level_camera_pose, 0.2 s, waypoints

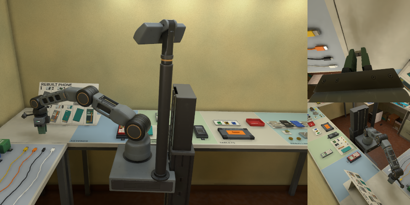R -650 677 1261, -1 100 0, -13 0 99, 16. Base. Camera 735, 1 35 94, 100 -4 0
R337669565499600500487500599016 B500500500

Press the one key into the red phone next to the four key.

R345663567500600500500500600000
